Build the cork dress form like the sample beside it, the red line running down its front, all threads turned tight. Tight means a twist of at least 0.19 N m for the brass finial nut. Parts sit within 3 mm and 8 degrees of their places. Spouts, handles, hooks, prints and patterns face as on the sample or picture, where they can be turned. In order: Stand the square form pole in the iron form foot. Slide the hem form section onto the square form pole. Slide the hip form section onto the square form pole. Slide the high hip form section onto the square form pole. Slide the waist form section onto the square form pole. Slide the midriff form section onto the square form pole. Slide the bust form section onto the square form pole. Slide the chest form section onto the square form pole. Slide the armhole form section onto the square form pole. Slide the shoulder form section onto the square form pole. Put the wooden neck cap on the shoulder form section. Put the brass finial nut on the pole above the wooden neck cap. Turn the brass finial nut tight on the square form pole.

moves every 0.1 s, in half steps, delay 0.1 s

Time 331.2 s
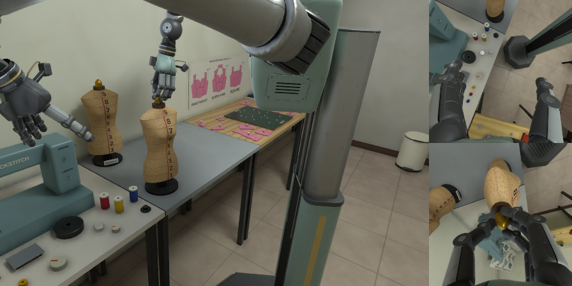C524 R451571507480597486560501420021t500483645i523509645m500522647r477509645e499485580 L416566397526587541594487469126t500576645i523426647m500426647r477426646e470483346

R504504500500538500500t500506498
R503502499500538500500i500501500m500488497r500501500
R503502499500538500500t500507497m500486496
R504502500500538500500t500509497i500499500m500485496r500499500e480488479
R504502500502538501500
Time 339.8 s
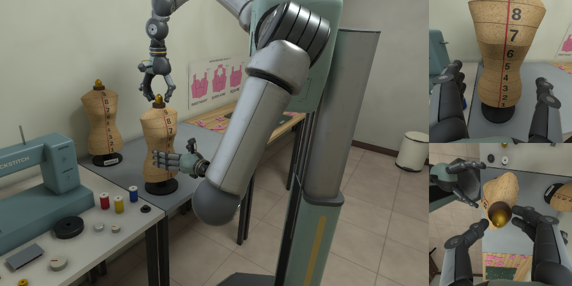C524 R451572508500600500410500543041t500470645i523528646m500528646r477603629e490468563 L466620489431504572572500569126t500576645i523426647m500426647r477426647e505587370

hold
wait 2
R501498496
Re500494496
hold
hold
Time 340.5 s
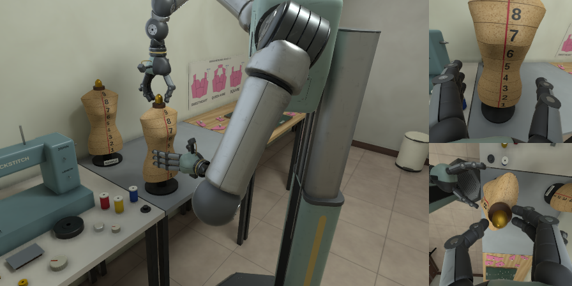C524 R451572508500600500410500543041t500470645i523528646m500528646r477603629e489467563 L466620489431504572572500569126t500576645i523426647m500426647r477426647e505587370

R503496497t500502500i500499500m500499500 L488500513
Rt500505500i500496500m500496500 L474504526
Rt500508500i500492500m500492500 L468504532
R503500499500504500500t500510500i500490500m500490500 L464504535
R503498499500520500500t500512500i500489500m500489500 L465504538e482500540
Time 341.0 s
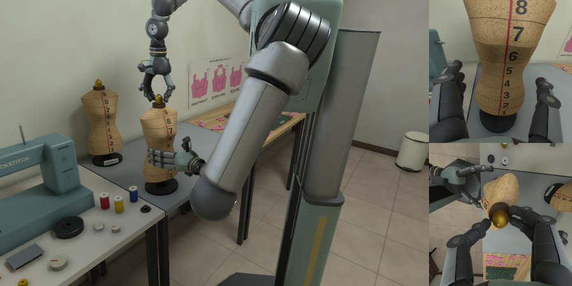C524 R451572508500600500410500544031t500475645i523523646m500523646r477603629e490467562 L460621494431504572572500569126t500576645i523426647m500426647r477426647e504588375

R505498498500542500500t500503499i500498500m500498500 L466504536e482498540
R506498496499562502500t500512495i500493497m500491497r500496503 L468504532e486500535
R504498495500576500500t500522489i500485493m500481492r500494505 L474504526e491500529
R504498495500582500500t500528485i500480491m500475489r500494505 L488500514500500500500e493500519
R503498493502582501500m500475488r500494505
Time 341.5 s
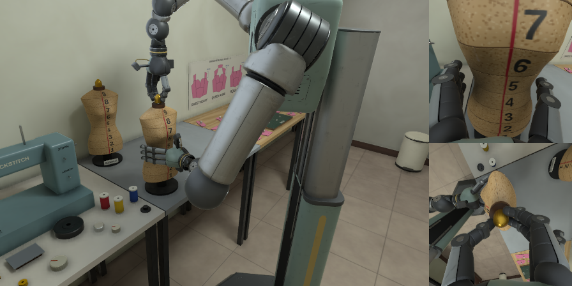C524 R452572508500600499444501583019t500483643i523513644m500519646r477598633e489469563 L452622504431503572572500569126t500576645i523426647m500426647r477426647e500588384

R504496491502584501500t500527486i500482492m500473488r500494505 L501498496
R503496493500584500500t500526487r500493505
R502496494500584500500r500493504e496506500
R502496494500584500500r500495503
R500496494500584500500r500494503
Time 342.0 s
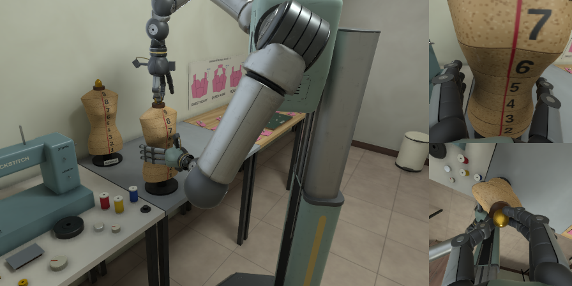C524 R452572506500600500519500598018t500483643i523512644m500519646r477588640e488471564 L451622503431504572572500569126t500576645i523426647m500426647r477426647e500588385

R500496494502582501500r500493504
R500496494502584501500e494504498
R498496495500584500500r500495503
R497496497500584500500
R499496497502584501500
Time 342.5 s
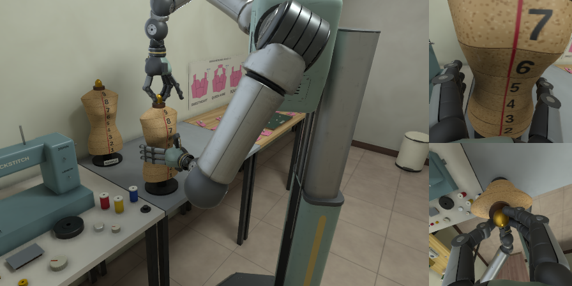C524 R451572505500600499583500555018t500483643i523512644m500519646r477581644e487474564 L452622503431504572572500569126t500576645i523426647m500426647r477426647e500588385

R499496497502584501500e494504498
R499496497500582500500
R499496497500582500500
R499496497502582501500
R498496499502582501500m500472487r500501499e496504499
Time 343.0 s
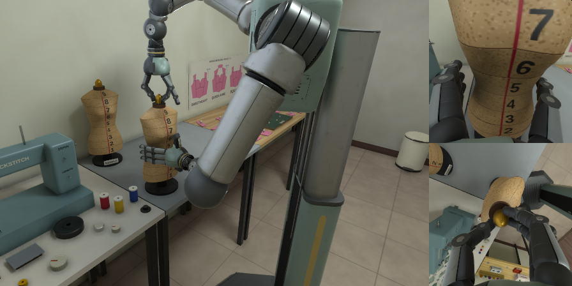C524 R450572505500600499598500480018t500483643i523512644m500519646r477579645e486477565 L452622503431504572572500569126t500576645i523426647m500426647r477426647e500588385

R498496499500584500500e502490494
R500496500500584500500e503484493
R500496500500584500500r500498501
R501496503500582500500
R501496503500584500500e499506502
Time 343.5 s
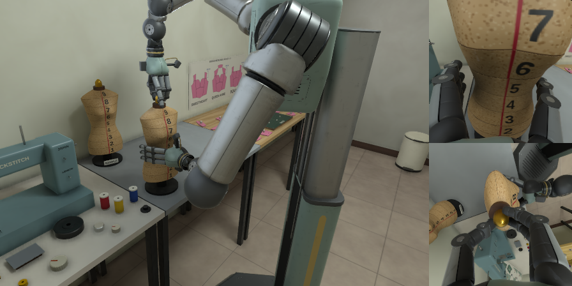C524 R449572506500600499554500416018t500483643i523512644m500519646r477579645e486476565 L452622503431504572572500569126t500576645i523426647m500426647r477426647e500588385

R502496501500584500500
R502496501500582500500e500502500
R504496501500584500500e504488495
R504496501500584500500
R506496502500582500500e501502503
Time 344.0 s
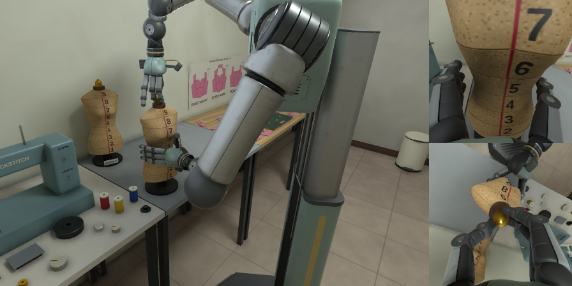C524 R449572507500600499478499402018t500483643i523512644m500519646r477578645e487476566 L452622504431504572572500569126t500576645i523426647m500426647r477426647e500588385

R506496502500582500500
R504496500500584500500
R504496500500584500500e499506502
R506496500500584500500e504488495
R507496499500580500500e504484495
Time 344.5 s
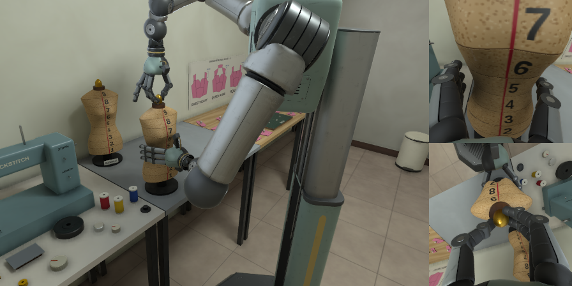C524 R450572508500600499415499447018t500483643i523512644m500519646r477578645e487477567 L452622504431504572572500569126t500576645i523426647m500426647r477426647e500588385

R508496497500570500500
R505496498500552500500t500525488m500472486
R504496500500530500500t500523489i500484493m500473487r500499500
Rt500517493i500489496m500478490
Rt500517494
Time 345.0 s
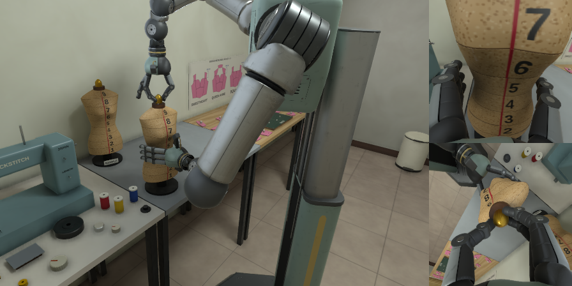C524 R451572508500600499400500492018t500483643i523512644m500518646r477577646e488476567 L452622504431504572572500569126t500576645i523426647m500426647r477426647e500588385

hold
R501496496t500518493m500479491
hold
R501496496
R501494496
hold
Rt500519492i500488495m500478490r500501500
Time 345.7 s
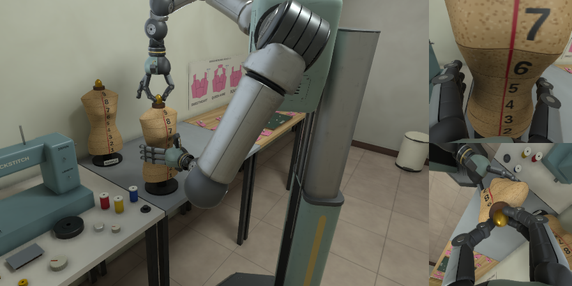C524 R450572508500600499400500492018t500483644i523512645m500518646r477577646e487476567 L452622504431504572572500569126t500576645i523426647m500426647r477426647e500588385

Rt500522489i500486493m500475488
Rt500525488i500483492m500473487
Rt500513495i500491497m500486495 Lt500496500i500504500m500503500r500504500
Rt500499500i500500501m500500501r500499500 Lt500493500i500507500m500507500r500507500
Ri500501500m500501500 Lt500490500i500510500m500509500r500509500
Rt500499500 Lt500489500i500510500m500510500r500510500
Ri500501499m500500499 Lt500491500i500510500m500510500r500510500
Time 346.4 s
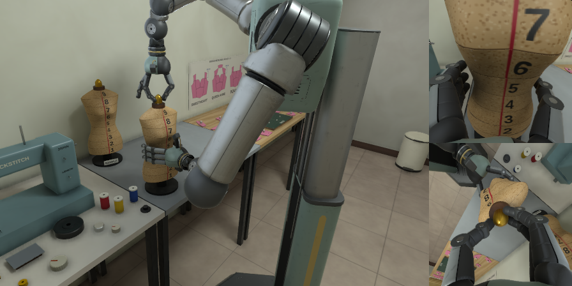C524 R450572508500600499400500492022t500481644i523514646m500520647r477577646e488476567 L452622504431504572572500569115t500567645i523435647m500435647r477435647e500588385

Rt500499500m500501500 Lt500499501i500498500m500499500r500499500
Rt500495500i500505500m500505500r500502499 Lt500490503i500502501m500502501r500503501
Rt500490500i500513501m500509500r500513494 Lt500475504i500510502m500509502r500511502
Ri500514501r500517491 Lt500465502i500517502m500517502r500517502
Rr500518488 Li500517502r500518502
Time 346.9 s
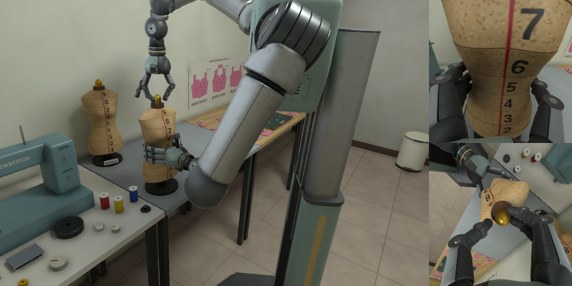C524 R450572508500600499400500492034t500475645i523522646m500527647r477585642e488476567 L452622504431503572572500569101t500562647i523438648m500443648r477439647e500588385

Ri500504501m500501500r500513490 L501498498t500465498i500522501m500516500r500522501
Rr500509493
Rr500505496 Lr500522501
Rr500502498 Lt500464499i500520501
R501498496500490500500r500501499
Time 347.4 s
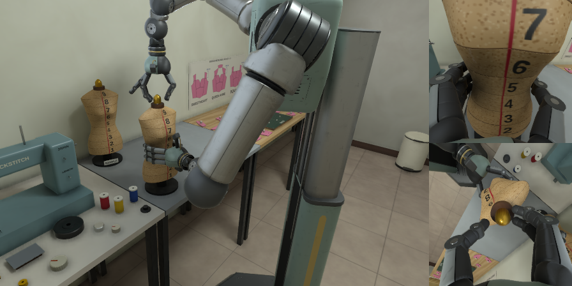C524 R450572508500600499400500492041t500470644i523529647m500529647r477602630e488476567 L452622504431504572572500569100t500562646i523440647m500445648r477440647e500588385

R501498498500468500500r500502498
R501498498500446500500e500490494
R499498497500430500500
R497498497502420501500
R498498495500416500500e497490490
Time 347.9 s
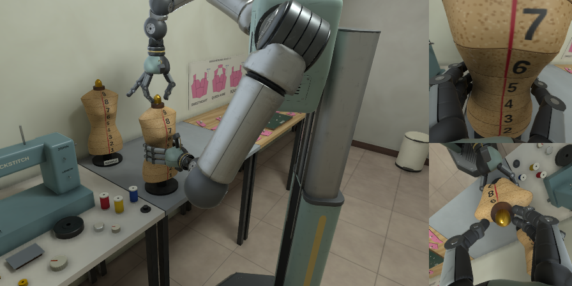C524 R450572508500600499413500450041t500470644i523529647m500529647r477601631e488475566 L452622504431504572572500569100t500562646i523440647m500445648r477440647e500588385

R500498496500416500500
R500498496500416500500
R500498494500418500500e497488490
R500498494500416500500
R502498494500416500500
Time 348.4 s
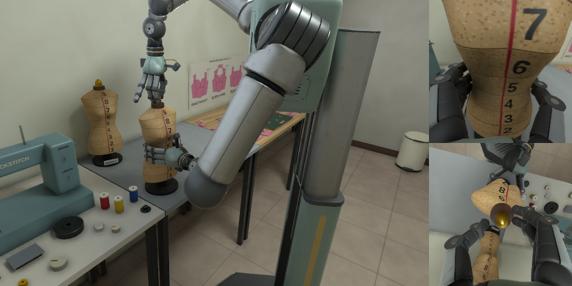C524 R449572507500600500475500403041t500470644i523529647m500529647r477601631e487472564 L452622504431504572572500569100t500562646i523440647m500445648r477440647e500588385

R502500494500416500500e499490491
R502498494500418500500
R503498493500416500500
R503498493500418500500e497490490
R504498495500418500500e499486491
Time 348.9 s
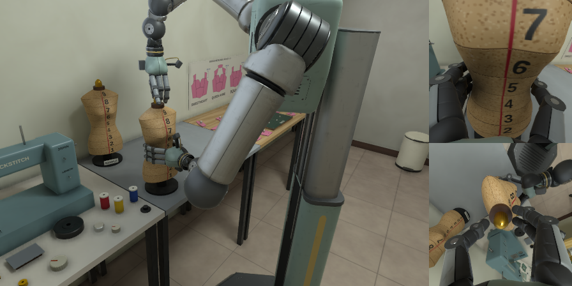C524 R449572506500600500552500414041t500470644i523529647m500529647r477601631e487469562 L452622504431504572572500569100t500562646i523440647m500445648r477440647e500588385

R504498495500418500500e497502501
R506500496500416500500
R506500496500416500500
R506498496500416500500
R508498497500418500500
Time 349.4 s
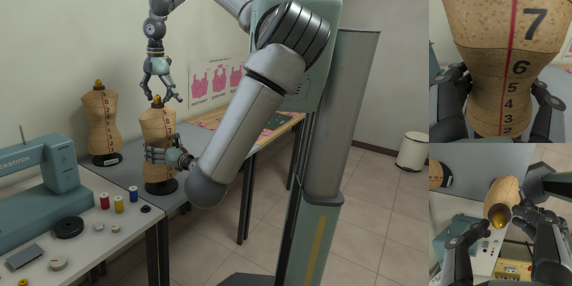C524 R450572505500600500597500476041t500470644i523529647m500529647r477601631e487468561 L452622504431504572572500569100t500562646i523440647m500445648r477440647e500588385

R507498499500416500500
R507498499500416500500e498512510
R507498499500416500500
R506498500500418500500
R504498500500418500500
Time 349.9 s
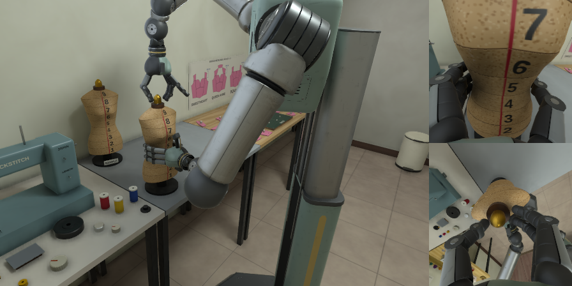C524 R451572505500600500585500552041t500470644i523529647m500529647r477601631e487469562 L452622504431504572572500569100t500562646i523440647m500445648r477440647e500588385

R504498500498416499500
R506498500500418500500e501506507
R506498502500418500500
R503498503500416500500
R501498503500418500500
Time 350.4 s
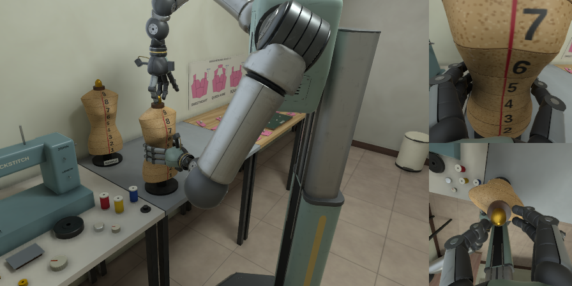C524 R452572506500600500523500597041t500470644i523529647m500529647r477601631e488469563 L452622504431504572572500569100t500562646i523440647m500445648r477440647e500588385

R504498501500416500500
R504498501500416500500
R501498503500418500500e497512507
R499498502500418500500
R499500502500416500500
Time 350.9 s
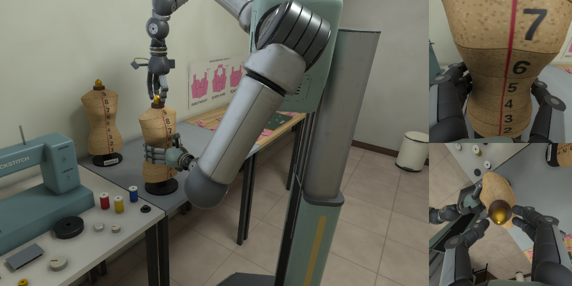C524 R452572507500600500447500585041t500470644i523529647m500529647r477601631e489469563 L452622503431504572572500569100t500562646i523440647m500445648r477440647e500588385

R499498502500424500500
R500498500500436500500
R503498499500458500500
R503498499500482500500
hold
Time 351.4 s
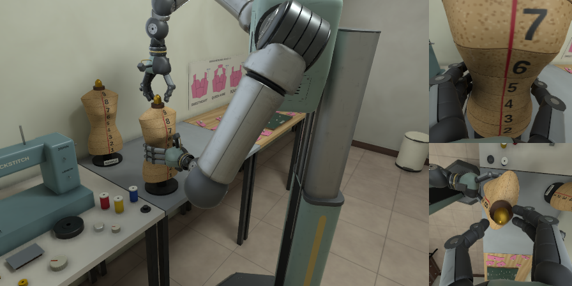C524 R451572508500600500410500544041t500470644i523529647m500529647r477601631e489469564 L452622504431504572572500569100t500562646i523440647m500445648r477440647e500588385

hold
hold
hold
R503500497
hold
R503500499
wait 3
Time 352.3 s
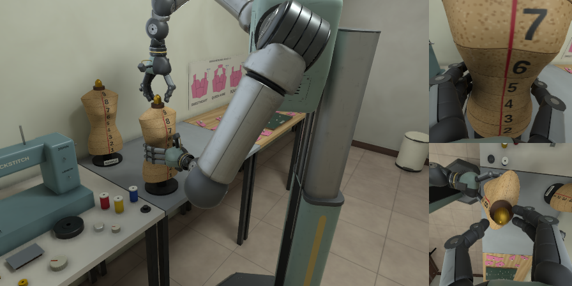C524 R451572508500600500410500543041t500470644i523529647m500529647r477601631e489469564 L452622504431504572572500569100t500562646i523440647m500445648r477440647e500588385

R498500495t500503501i500496500m500496500r500502498
R494502493t500506501i500493500m500493500
R496500494t500509500i500490500m500490500
R501498496500504500500t500511500i500489500m500489500
R503498497500520500500t500509500e500498500
R505498498500542500500t500508498i500494498m500494498r500501499
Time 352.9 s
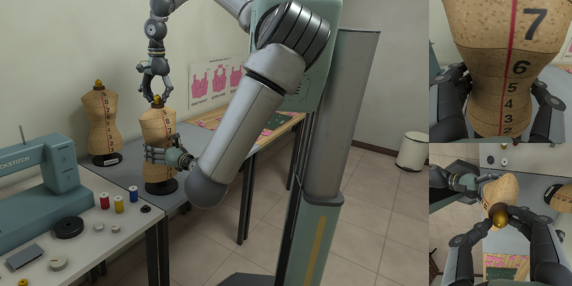C524 R450572507500600500410500544024t500478645i523519647m500520647r477600631e488469563 L452622504431504572572500569100t500562646i523440647m500445648r477440647e500588385

R504498495500562500500t500516493i500489495m500487494r500498501
R504498495500576500500t500525487i500483492m500479490r500496504
R502496494502584501500t500526486i500483492m500477489r500494504e496506500
R502496494502582501500t500527485m500475488r500495504
R503494493501582503500t500528484i500483492m500472487r500493505
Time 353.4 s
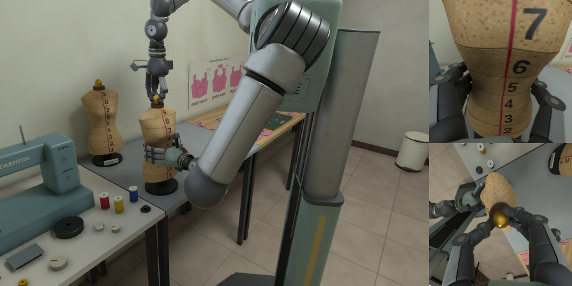C524 R451573507500600500451501587018t500483644i523511644m500518646r477595636e488471563 L451622504431504572572500569100t500562646i523440647m500445648r477440647e500588385

R503494493499582502500t500528485m500472488r500493504
R503494493500584500500r500497502e496504499
R502494494500584500500r500497502e495502496
R500494494500586500500r500496502
R499494493500584500500m500472487r500497502
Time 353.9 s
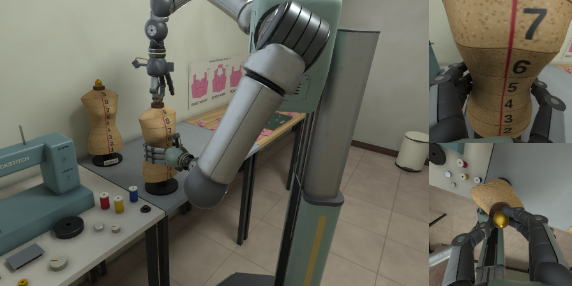C524 R451573506500600500527500596018t500483644i523511644m500518647r477588641e487473564 L452622504431504572572500569100t500562646i523440647m500445648r477440647e500588385

R498494495502584501500
R500494496502582501500i500483493r500498501e494504498
R500494496500584500500r500500499
R500494496500582500500
R500494496500584500500r500498501
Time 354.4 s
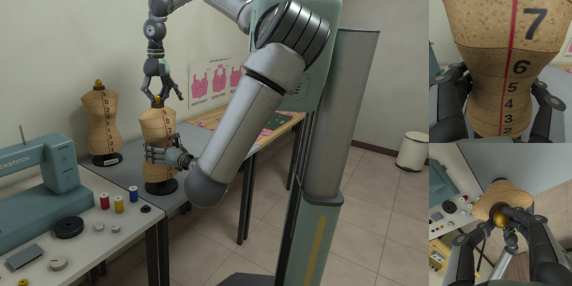C524 R450573505500600500587500549018t500483644i523511645m500518647r477583643e485476564 L452622504431504572572500569100t500563646i523440647m500445648r477440647e500588385

R499494497501584503500r500495502e498504499
R499494497502584501500e500492496
R499494497500584500500e501486492
R498494499500584500500r500498501
R499494502500584500500e500502500
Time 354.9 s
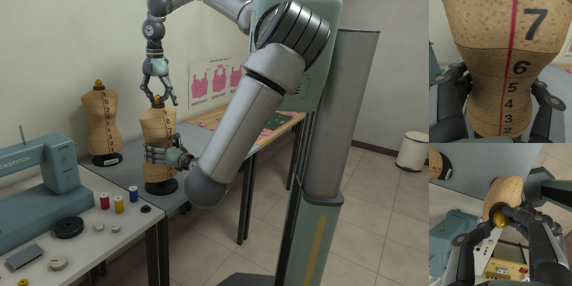C524 R449573505500600500596500472018t500483644i523511645m500518647r477579644e485476564 L452622504431504572572500569100t500563646i523440647m500445648r477440647e500588385

R499494502500584500500
R500494500502582501500
R500494500502584501500e499498497
R502494501500582500500e506482496
R502494501500582500500
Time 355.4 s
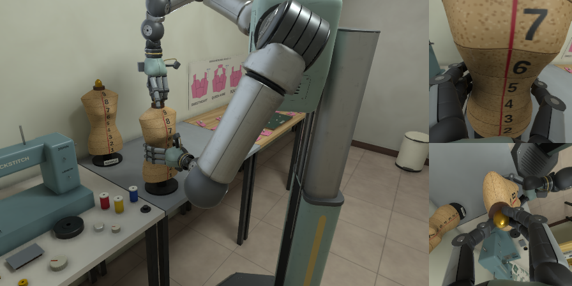C524 R448573506500600500547500412018t500483644i523511645m500518647r477578645e485477564 L452622504431504572572500569100t500563646i523440647m500445648r477440647e500588385

R504494501502584501500
R504494501502584501500e501506507
R504494501499584502500
R504494501500582500500e502504505
R506494502500582500500e504486495
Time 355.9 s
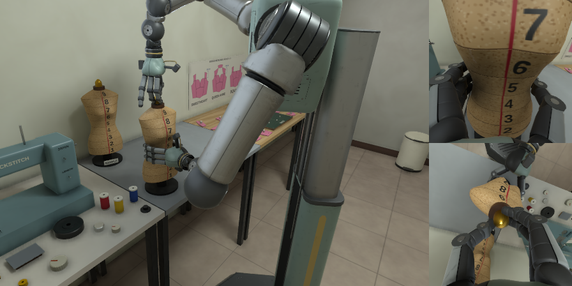C524 R448573507500600500470499404018t500483644i523511645m500518647r477578645e485478565 L452622503431504572572500569100t500563646i523440647m500445648r477440647e500588385

R504494500502584501500
R507492499502584501500e502498501
R507492499500584500500e503500503
R505494498500580500500i500484493m500471486
R505494498500568500500
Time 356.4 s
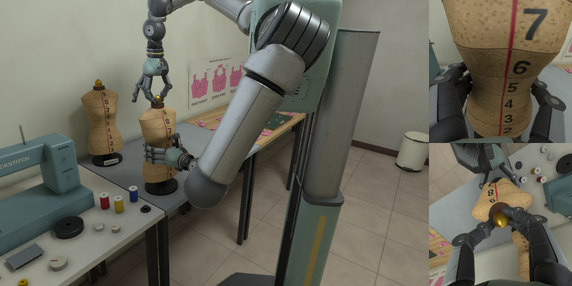C524 R449573508500600500411500454018t500483644i523511645m500518647r477578645e486477566 L452622504431504572572500569100t500562646i523440647m500445648r477440647e500588385

R505492498499554502500
R504492500499530502500t500526487i500486494m500473487r500499500
R503494499500510500500t500521490i500490496m500477489
Rt500524488i500488495m500474488
Rt500523489m500475489
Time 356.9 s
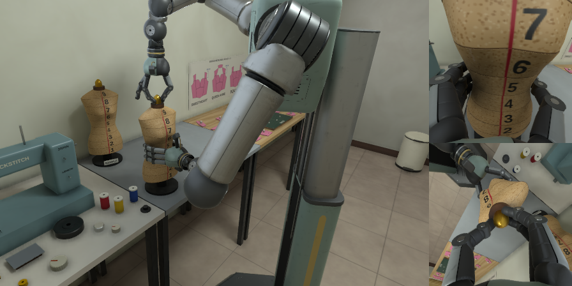C524 R450573508500600499400500493018t500483644i523511645m500518647r477577645e486479567 L452622504431504572572500569100t500562646i523440647m500445648r477440647e500588385

Rt500520491i500491497m500478490
hold
R503492497
R503490497
Rt500522490i500490496m500476490r500501500
R501490496t500525488i500487495m500474488
Rt500527485i500485493m500472486
Rt500528484i500484492m500470485
Rt500516493i500491496m500483493
Rt500501500i500499500m500498500
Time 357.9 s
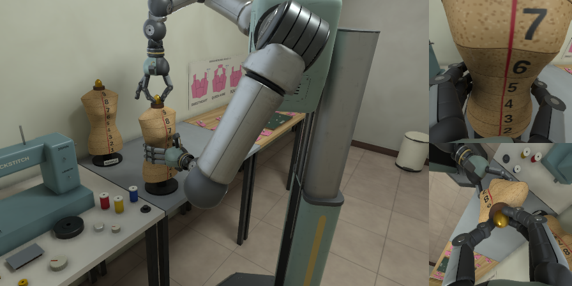C524 R450573508500600499400500492018t500483644i523511645m500519647r477578645e486479567 L451622504431504572572500570100t500562646i523440647m500445648r477440647e500588385

Rt500499500i500501500m500501500
hold
Rt500500499i500501499m500500499
Ri500501500m500501500
Rt500497499i500505500m500504499
Rt500491500i500512501m500507500r500512494
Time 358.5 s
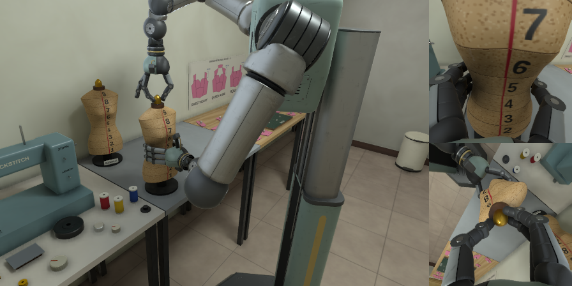C524 R450572507500600499400500492023t500480644i523513645m500521647r477578645e487478567 L452622504431504572572500569100t500562646i523440647m500445648r477440647e500588385

Rt500487500i500514501m500508500r500514492
Rt500491501m500505500r500517490
Rt500496501r500513491
Rr500510492
Lr500520501
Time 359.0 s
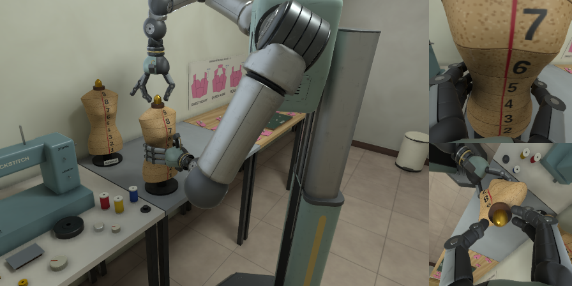C524 R450572508500600499400500492042t500469645i523528646m500529647r477598633e487478567 L452622504431504572572500569100t500562646i523440647m500445648r477440647e500588385

hold
R503498499500490500500r500502498
R501498498500470500500
R499498497500450500500r500505495e499490493
R499498497500432500500
R499498497502420501500
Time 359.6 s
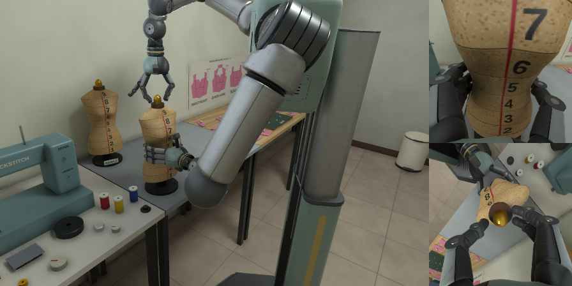C524 R449572508500600499404500471042t500469645i523528646m500529647r477597634e487477566 L452622504431504572572500569100t500562646i523440647m500445648r477440647e500588385

R500498496500418500500
R498498495500416500500e497488490
R498498495499418502500
R500498494499416502500
R502498494500418500500e499488491
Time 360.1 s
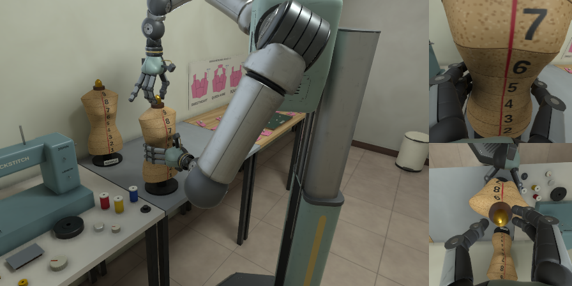C524 R448572507500600500452499412042t500469645i523528646m500529647r477598633e486475565 L452622504431504572572500569100t500562646i523440647m500445648r477440647e500588385

R502498494500418500500
R500498494500416500500
R503498493500416500500e496490488
R503498493500416500500e499486487
R504498495500418500500e498488488
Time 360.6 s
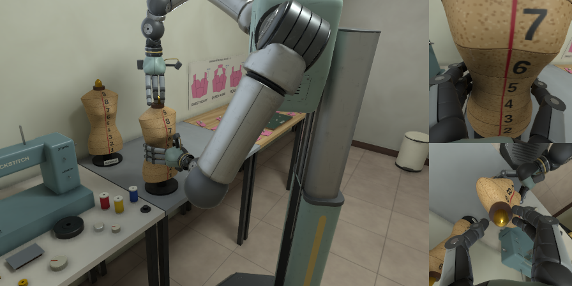C524 R448572506500600499529499404042t500469645i523528646m500529647r477598633e486472563 L452622504431504572572500569100t500562646i523440647m500445648r477440647e500588385

R504498495500418500500
R504498495500418500500
R506500496500416500500
R506498496500416500500e502486490
R506498496500418500500
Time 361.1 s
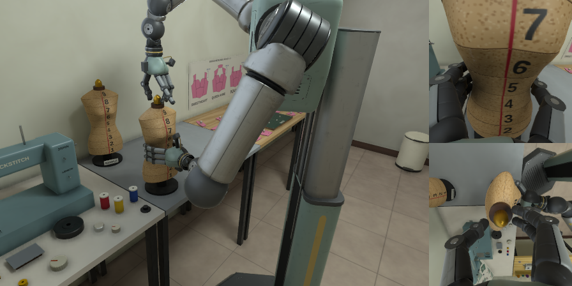C524 R449572505500600500588500453042t500469645i523528646m500529647r477598633e486469561 L452622504431503572572500569100t500562646i523440647m500445648r477440647e500588385

R506498496499418502500e499506504
R508498497500416500500
R506498500500416500500
R506498500500418500500
R506498500500418500500
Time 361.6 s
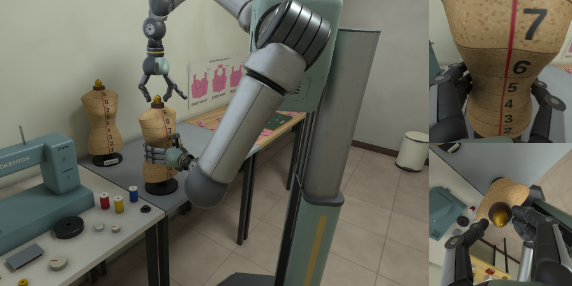C524 R450572505500600500596500529042t500469645i523528646m500529647r477598633e487468560 L452622504431504572572500569100t500562646i523440647m500445648r477440647e500588385

R506498500500416500500e500508506
R504498500500416500500
R506500502500418500500
R504498501500418500500
R504498501500418500500
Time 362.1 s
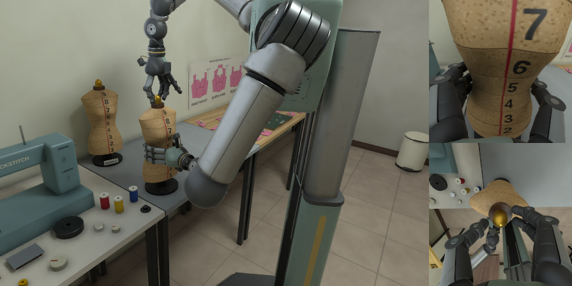C524 R451572505500600500546500589042t500469645i523528646m500529647r477598633e488468561 L452622504431504572572500569100t500562646i523440647m500445648r477440647e500588385

R504498501500416500500e501508509
R504498501500416500500
R503498503500416500500
R501498503500416500500
R501498503500418500500
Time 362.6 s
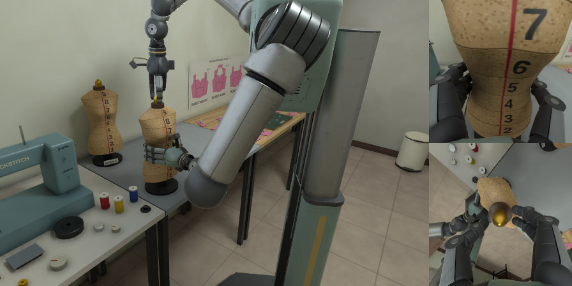C524 R451572506500600500470500595042t500469645i523528646m500529647r477598633e488468562 L452622504431504572572500569100t500562646i523440647m500445648r477440647e500588385

R499498502500416500500
R500498500500424500500
R500498500500436500500
R500498500500456500500
R501498498500480500500
